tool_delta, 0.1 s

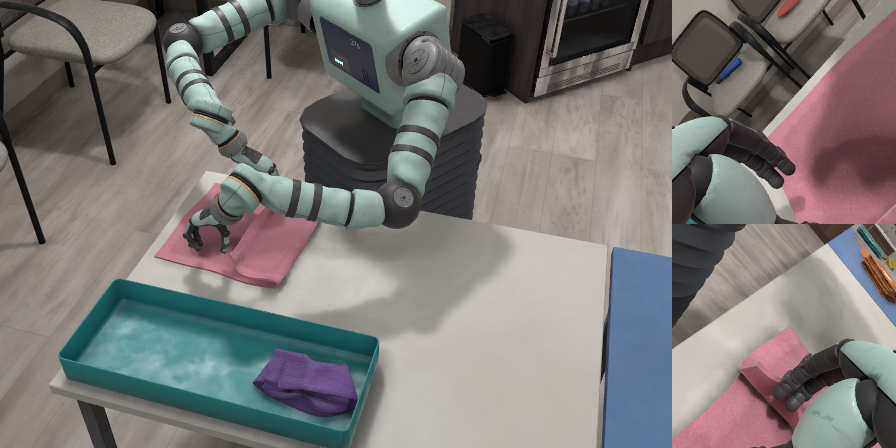R -166 1026 1332, 0 100 0, 95 0 -31, 40, tips 12 13 104, 18 66 105, 3 66 105. L -256 1025 1148, 1 100 0, 95 -1 -30, 40, tips 13 -13 104, 18 -66 105, 3 -65 105. Base. Camera 1072, 0 64 76, 100 0 0

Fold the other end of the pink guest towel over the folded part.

R500492493500500500501t500500500i500500500m500500500 L502492492500500500501t500500500i500500500m500500500 B500500500
